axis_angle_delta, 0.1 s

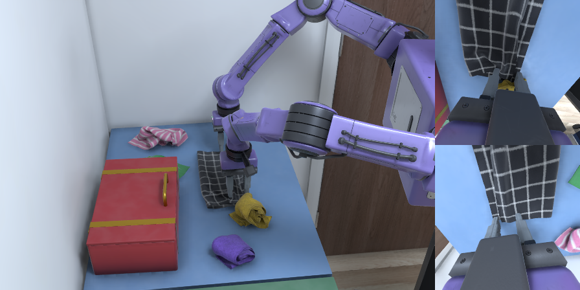R 554 -272 34, 0 1 -100, 98 22 0, 36. L 506 -54 37, 0 1 -100, -98 -22 0, 36. Base. Camera 435 950 890, 10 -82 -57, -99 -11 -2

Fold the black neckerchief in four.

right position: 0.0 0.0 2.8; rotation: 0.01 0.01 -1.00 1.0
left position: 0.1 -0.4 4.0
base: 0.0 0.0 0.0
